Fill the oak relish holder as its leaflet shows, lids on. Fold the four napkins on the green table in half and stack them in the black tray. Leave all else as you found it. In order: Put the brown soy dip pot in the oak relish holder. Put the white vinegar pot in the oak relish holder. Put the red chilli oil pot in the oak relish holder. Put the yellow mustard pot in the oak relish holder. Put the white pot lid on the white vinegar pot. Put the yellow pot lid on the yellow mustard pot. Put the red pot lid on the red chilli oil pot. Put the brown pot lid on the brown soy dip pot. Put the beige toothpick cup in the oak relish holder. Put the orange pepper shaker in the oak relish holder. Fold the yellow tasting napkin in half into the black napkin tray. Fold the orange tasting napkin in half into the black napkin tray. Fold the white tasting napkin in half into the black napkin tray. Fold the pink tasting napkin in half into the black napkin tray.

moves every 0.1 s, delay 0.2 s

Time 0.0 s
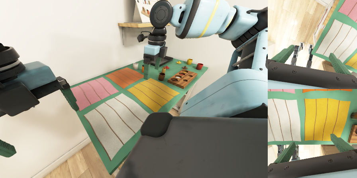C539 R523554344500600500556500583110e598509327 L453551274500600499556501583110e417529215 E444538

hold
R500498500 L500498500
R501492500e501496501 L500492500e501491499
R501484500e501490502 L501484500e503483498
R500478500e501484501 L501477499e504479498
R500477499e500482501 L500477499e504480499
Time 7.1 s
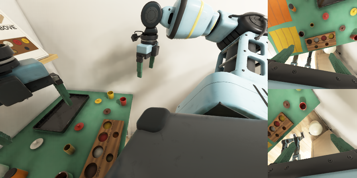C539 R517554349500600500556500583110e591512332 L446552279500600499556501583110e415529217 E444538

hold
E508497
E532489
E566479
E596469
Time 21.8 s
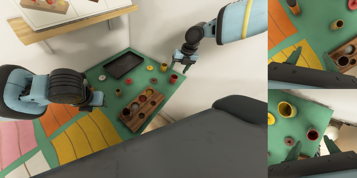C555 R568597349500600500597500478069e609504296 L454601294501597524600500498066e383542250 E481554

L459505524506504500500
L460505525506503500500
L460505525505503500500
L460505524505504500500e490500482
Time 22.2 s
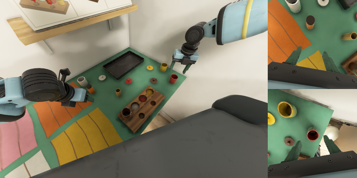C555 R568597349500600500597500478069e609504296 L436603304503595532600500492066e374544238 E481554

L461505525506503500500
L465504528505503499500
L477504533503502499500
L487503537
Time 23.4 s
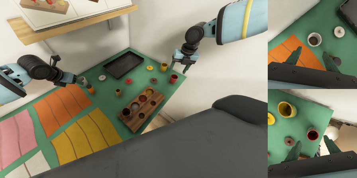C555 R568597349500600500597500478069e609504296 L415607332505591540599500486066e377547242 E481554

hold
R499500500e510511499
Re517521499
Re517523499
Re515523499
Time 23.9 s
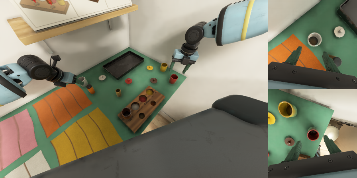C555 R568597349500600500597500478069e612509296 L415607332505591540599500486066e377547242 E481554

Re513522499
Re511520499
Re509521500
Re509521499
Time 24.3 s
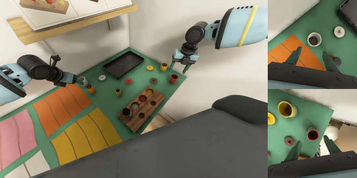C555 R568597349500600500597500478069e618518296 L415607332505591540599500486066e377547242 E481554

Re507518499
R499500500e505517500
Re505519500
Re505517499
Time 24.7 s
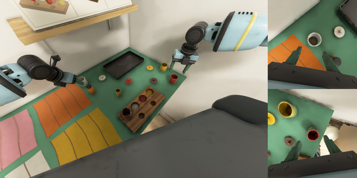C555 R568597349500600500597500477069e621527296 L415607332505591540599500486066e377547242 E481554

Re503515500
Re503516500 Le500502500
Re502516499
Re502515499 Le500498500
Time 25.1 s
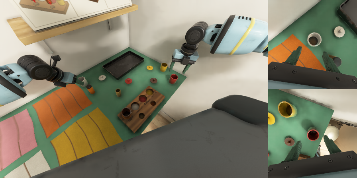C555 R568597349500600500597500478069e623534296 L415607332505591540599500486066e377547242 E481554

Re502515499
Re500514500
Re500516500
hold
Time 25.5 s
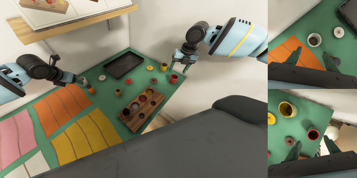C555 R568597349500600500597500477069e623541295 L415607332505591540599501486066e377547242 E481554

hold
hold
hold
R500505500 L501503505
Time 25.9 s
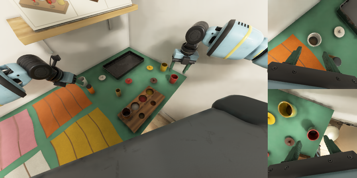C555 R568597349500600500597500477069e623543295 L415607332505591540599500486066e377547242 E481554

R501512499 L501505510
R502520499 L502507514
R502524499e501500499 L502509517
R501525499e500497500 L502511517
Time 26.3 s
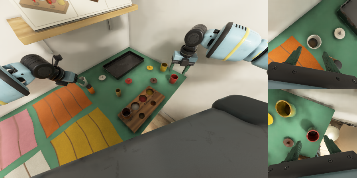C555 R569604349500600500597500477069e623544295 L416610337505591540599500486066e380548245 E481554

R500521499e499497501 L502512514
R500515500e499498501 L501510509
R500509500e499499501 L500507505
R500504500e500499500 L500503502
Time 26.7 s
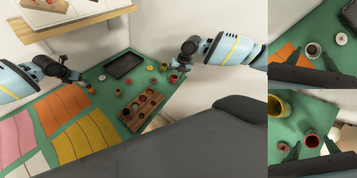C555 R569612349500600500597500477069e623543296 L417614342505591540599500486066e384551250 E481554

hold
hold
R500500500500500500493 L500500500500500500493
hold
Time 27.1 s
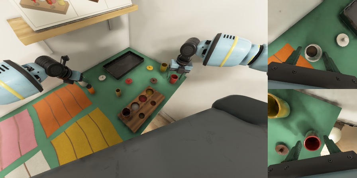C555 R569613349500600500597500477069e623543296 L417615343505591540599500486066e385551251 E481554

R500500500500500500493 L500500500500500500493
hold
R500500500500500500493 L500500500500500500493
hold
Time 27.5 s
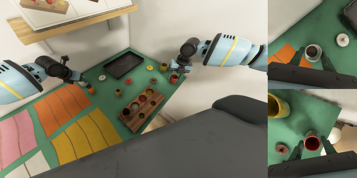C555 R569613349500600500597500477055e623543296 L417615343505591540599500486052e385551251 E481554

R500500500500500500493 L500500500500500500493
hold
hold
hold
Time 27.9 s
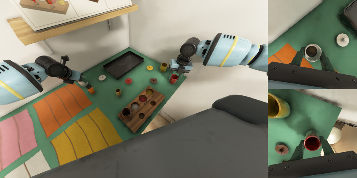C555 R569613349500600500597500477047e623543296 L417615343505591540599501486047e385551251 E481554

R500500500500500500493 L500496498
R500500500500500500504 L499492494
L497489488
L496489480
L494492470
L492494461e478493469
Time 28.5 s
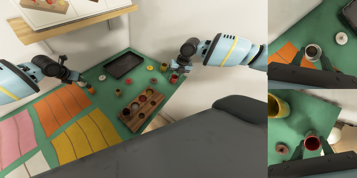C555 R569613349500600500597500477047e623543296 L416612339505591540599501486047e380549246 E481554

L497494459e480493469
L505493462e485495474
L516491467e491496483
L526488470e496494492
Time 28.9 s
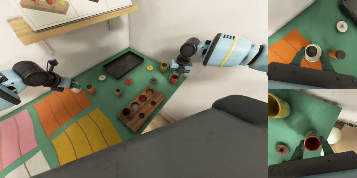C555 R569613349500600500597500477047e623543296 L414608322505591541599501486047e372547233 E481554

L531487472
L533488474
L536490483499501500500
L540492492499502500500
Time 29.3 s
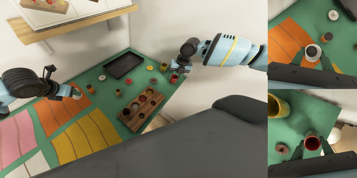C555 R569613349500600500597500477047e623543296 L425603309505591541599501486047e371545231 E481554

R500500500 L543493498500502499500e516496528
L544494502500502499500
L545494502500503500500
L544494502
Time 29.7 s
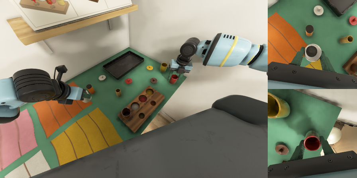C555 R569613349500600500597500477047e623543296 L443599306507591540599500484047e377543242 E481554

L545494502500502500500e528496532
L544494503500502500500e529495530
L544493503500503500500e530496528
L544494501e533497527
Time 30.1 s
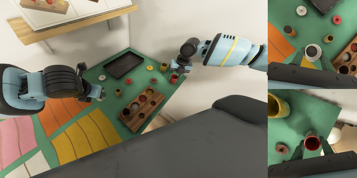C555 R569613349500600500597500477047e623543296 L465597307508591540598500480047e390542256 E481554

L543496498500501500500e532498524
L543497494500501500500e534499522
L542499489e533500519
L541501485e534501517
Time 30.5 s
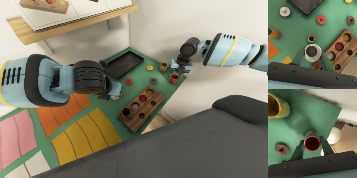C555 R569612349500600500597500477047e623543296 L485594306509591540598500478047e405541267 E481554

L537504485e532503514
L531508487e528505511
L520515492e519509507
L508519497e507513502
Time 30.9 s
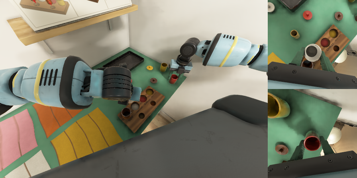C555 R569613349500600500597500477047e623543296 L499596301509591540597500478047e419543274 E481554

L502516499500501499500e502508500
L500511500e499505499
hold
hold
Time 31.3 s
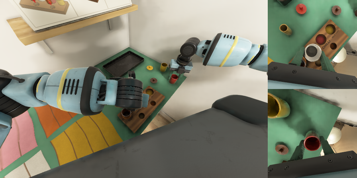C555 R569612349500600500597500477047e623543296 L503603299509591540597500477047e421546274 E481554

hold
hold
L500504499
L500508499
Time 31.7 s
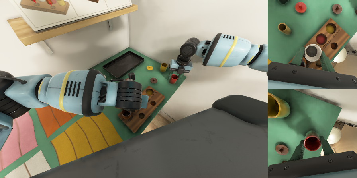C555 R569613349500600500597500477047e623543296 L503604299510591540597500477047e421547274 E481554

L500509499
L500508500
L500507500
L500506500
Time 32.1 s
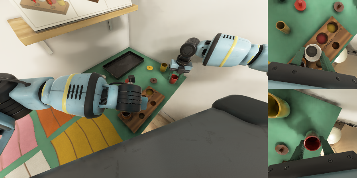C555 R569613349500600500597500477047e623543296 L503607299510591540597500477047e421549274 E481554

L500506500
L500506500
L500505500
L500505500
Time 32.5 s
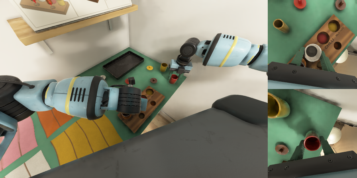C555 R569613349500600500597500477047e623543296 L503610299510591540597500477047e421551274 E481554

L500506500
L500506500
hold
hold
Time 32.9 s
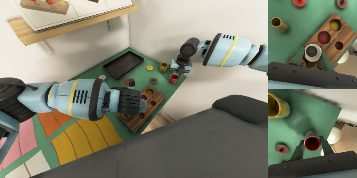C555 R569613349500600500597500477047e623543296 L503612299510591540597500477047e421552274 E481554

L500502500500500500515
hold
hold
hold
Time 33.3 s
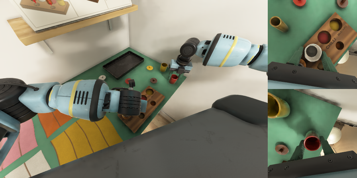C555 R569613349500600500597500477047e623543296 L503613299510591540597500477062e421553274 E481554

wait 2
L500494500
L500487500
L500480500e500485502
L499475501500499500497
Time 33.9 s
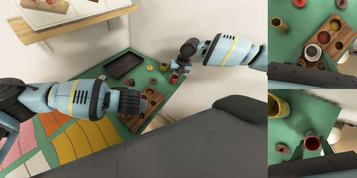C555 R569613349500600500597500477047e623543296 L503609299510591540597500477062e421551274 E481554

R500496500 L492475507499498500500
R500490500 L484480514499497500495
R499483500e500488500 L476490523499496500500
R498477499e501483499 L470498528499495501495
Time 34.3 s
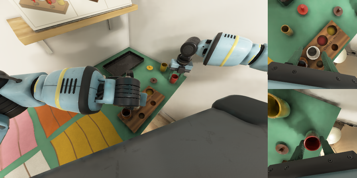C555 R569610349500600500597500477047e623542296 L498599303508592539598500480054e418545273 E481554

R493475496e500481500 L467501530499495500500
R486478490e498486501 L467502531499495500495
R476486483e494492505 L466503531498495500500
R468496478 L466506530498495500496
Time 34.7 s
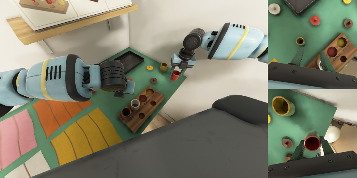C555 R566600346500600500597500477047e623535296 L486600315505592538599500487044e410544270 E481554

R465500476 L467510528499495500500
R465500476 L467513527499496500497
R466500476 L468515527499497500500e492505495
R466500476 L468514527499497500500e495504497
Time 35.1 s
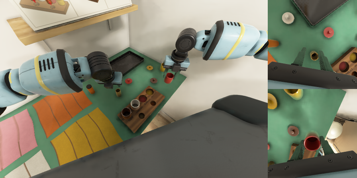C555 R551600336501600500597499477047e617533300 L471604328502593536600500494037e405547267 E481554

R465500475 L467513527499497501500e497504498
R465500475 L467511527
R466499476 L468508528500499500500
R466499476e475498514 L470507526500499500497
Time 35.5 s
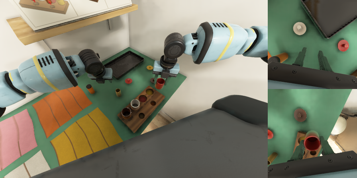C555 R535600325501600500597499477047e608531306 L457610340501594534600500497037e403548266 E481554

R466500476499500501500e472500514 L476506522
R468501478e472499513 L481505517501500500500
R475501482e476498510 L488503512
R482504486e482500507 L492502507
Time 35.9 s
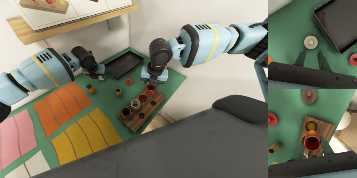C555 R519600314500600500597500477047e596530312 L445613351501594534600500498034e405551267 E481554

R491505493e490502503
R497506498e496503502
Re499503500
hold
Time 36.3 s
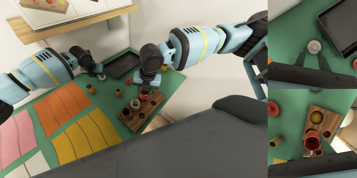C555 R515601311500600500597500477047e591530314 L444613352501594534600500498034e405551267 E481554

hold
R500501500 L500501500
hold
hold
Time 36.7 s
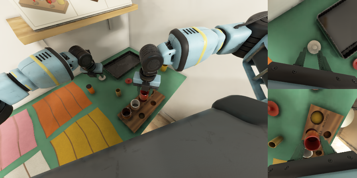C555 R515602312500600500597500477047e591531314 L444613352500594534600500498034e405551267 E481554

R499503500
R498507501
R499508501
R499507500
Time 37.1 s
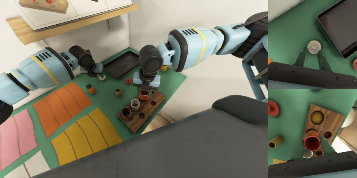C555 R515604312500600500597500477047e590531314 L444613352500594534600500498034e405551267 E481554

R500507500
R500506500
R500506500
R500506500
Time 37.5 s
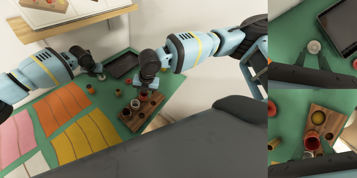C555 R515607312500600500597500477047e590533315 L444613352500594534600500498034e405551267 E481554

R500506500
R500505500
R500505500
R500505500
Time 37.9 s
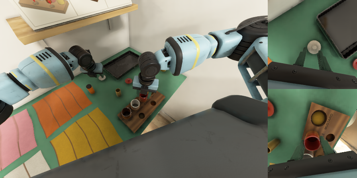C555 R515609312500600500597500477047e589534315 L444613352500594534600500498034e405551267 E481554

R500504500
hold
hold
R500502500500500500519
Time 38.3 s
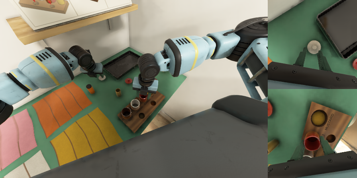C555 R515610312500600500597500477047e589534315 L444613352500594534600500498034e405551267 E481554

hold
hold
hold
R500497500
